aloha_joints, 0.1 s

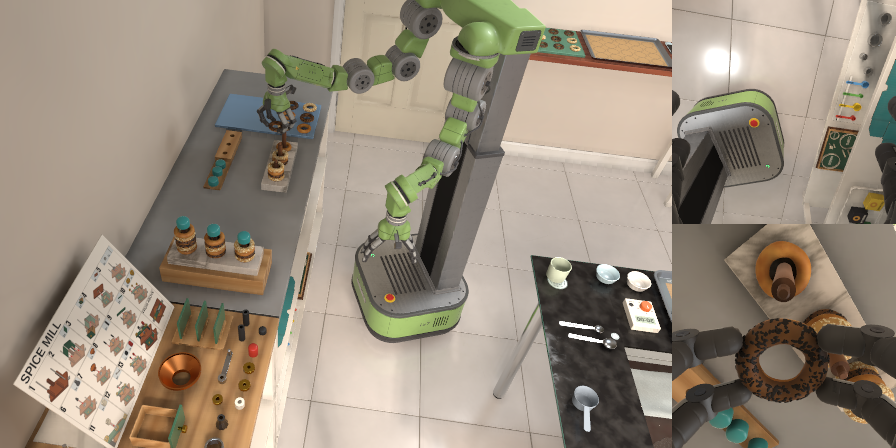R joints -7 15 53 45 119 149 -1, 588 -137 138, 0 -1 -100, -60 80 -1, 41, tips 18 -30 131, 18 27 130, -18 28 130, -18 -29 130. L joints 44 -24 68 66 125 142 -112, 351 458 62, 0 0 -100, 97 -23 0, 126, tips 18 74 147, 18 -74 147, -18 -74 147, -18 74 147. Torso joints 769. Base. Camera 878 1526 1311, -22 -68 -70, -97 25 7
[0.768, -0.421, 1.190, 1.146, 2.177, 2.474, -1.963, 1.00, 0.018, 0.074, 0.147, 0.018, -0.074, 0.147, -0.018, -0.074, 0.147, -0.018, 0.074, 0.147, -0.121, 0.268, 0.925, 0.779, 2.072, 2.597, -0.012, 0.32, 0.018, -0.030, 0.131, 0.018, 0.027, 0.130, -0.018, 0.028, 0.130, -0.018, -0.029, 0.130, 0.769, 0.000, 0.000, 0.000]

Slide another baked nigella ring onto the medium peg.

[0.769, -0.421, 1.190, 1.146, 2.178, 2.474, -1.963, 1.00, 0.018, 0.074, 0.147, 0.018, -0.074, 0.147, -0.018, -0.074, 0.147, -0.018, 0.074, 0.147, -0.201, 0.307, 0.860, 0.795, 2.101, 2.569, 0.050, 0.21, 0.018, -0.026, 0.130, 0.018, 0.019, 0.128, -0.018, 0.020, 0.128, -0.018, -0.019, 0.127, 0.768, 0.000, 0.000, 0.000]
